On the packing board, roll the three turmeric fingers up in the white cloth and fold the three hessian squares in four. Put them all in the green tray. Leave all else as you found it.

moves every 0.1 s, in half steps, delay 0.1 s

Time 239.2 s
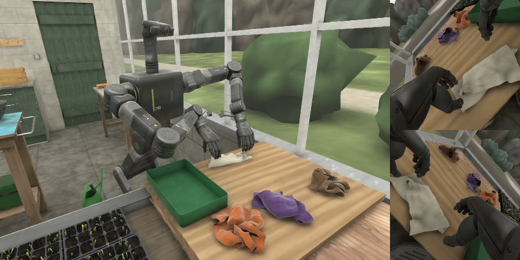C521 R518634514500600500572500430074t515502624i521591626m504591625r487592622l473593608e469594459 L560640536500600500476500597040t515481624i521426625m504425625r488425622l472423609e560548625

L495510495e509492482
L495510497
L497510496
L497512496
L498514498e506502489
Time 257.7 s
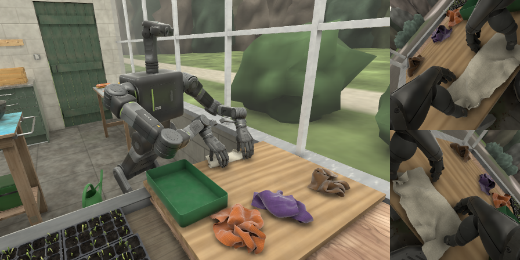C521 R527649518500600500576500435072t515503624i521590626m504590625r487591622l473593608e470597465 L561649539500600499484501599085t515503625i521403626m504403626r487403622l473404606e529608634

R498506500
L500502498
R498502498
hold
Rt500502500i500498500m500497500r500498500l500494501 Lt500498500i500501500m500503500r500502500l500503501
Rt500508500i500493500m500491500r500492500l500488501 Lt500492500i500507500m500508500r500507500l500508503
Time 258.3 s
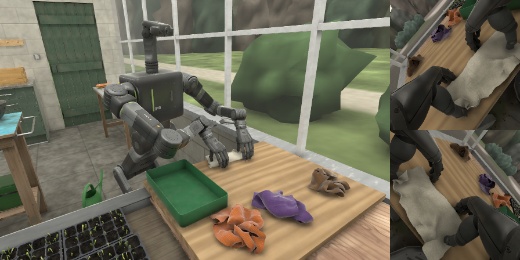C521 R527649518500600500576500435072t515503624i521590626m504591625r487591622l473592608e470597465 L561650539500600499484501599085t515503625i521403626m504404625r487403622l473404606e529609634

Rt500512500i500489500m500488500r500489500l500486501 Lt500489500i500510500m500512500r500511500l500512502
Rt500511500i500489500m500488500r500488500l500488500 Lt500488500i500510499m500512500r500511500l499512501
Rt500511500i500489500m500488500r500488500l500495500 Lt500488500i500510500m500512500r500511500l499509499
Rt500510500i500488500m500490500r500493500l500495500 Lt500488500i500511500m500512500r500512500l500509499
Rt500508500i500489500m500495500r500494500 Lt501488500i500512500m500512500r500512500l500504500
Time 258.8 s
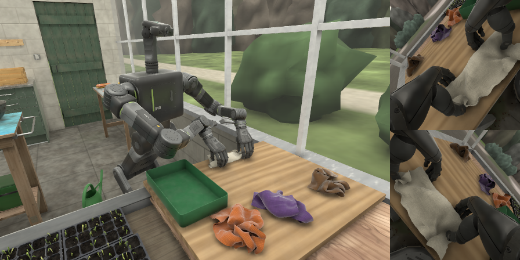C521 R527649518500600500576500435043t515518625i521578626m504574625r487574622l473575609e470597465 L561650539500600499484501599059t514493624i521418626m504419625r487419622l472422609e529609634

Rt500503500i500494500m500497500 Lt501489500i500511500m500505500r500506500l500505500
Rm500499500r500495500l500497500 Lt501489500i500506500m500505500r500505499
Rt501505499i500495499m500497500r500494500l500494500 Lt500489500i500504500
Rt501509498i500493498m500497499 L500500498t500496500r500507500l500505500
R498502500m500497499r500496500 Lt501491499i500507499m500504500r500507500l500507500
